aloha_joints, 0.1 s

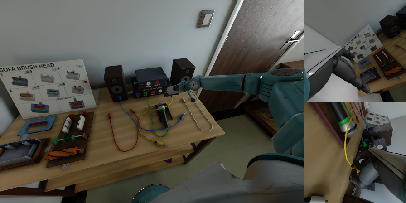R joints 87 64 -104 88 93 -16 -57, 598 -360 36, 49 -23 -84, 42 91 0, 1, tips 17 34 106, 24 57 109, 7 45 63. L joints 102 73 -39 113 88 -110 36, 418 379 418, 0 0 -100, -100 0 0, 96, tips 15 12 123, 21 -106 124, 4 -106 125. Torso joints 256. Base. Head -23 47. Camera 162 -31 530, 63 -27 -73, -39 -92 0
[1.784, 1.275, -0.683, 1.978, 1.532, -1.912, 0.620, 1.00, 0.015, 0.012, 0.123, 0.021, -0.106, 0.124, 0.004, -0.106, 0.125, 1.520, 1.114, -1.824, 1.536, 1.626, -0.284, -0.999, 0.01, 0.017, 0.034, 0.106, 0.024, 0.057, 0.109, 0.007, 0.045, 0.063, 0.256, 0.000, 0.000, 0.000, -0.405, 0.821]

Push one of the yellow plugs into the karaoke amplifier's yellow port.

[1.784, 1.275, -0.683, 1.978, 1.533, -1.912, 0.621, 1.00, 0.015, 0.012, 0.123, 0.021, -0.106, 0.124, 0.004, -0.106, 0.125, 1.535, 1.109, -1.848, 1.537, 1.540, -0.263, -0.882, 0.00, 0.021, 0.046, 0.100, 0.021, 0.044, 0.101, 0.007, 0.044, 0.063, 0.256, 0.000, 0.000, 0.000, -0.402, 0.820]
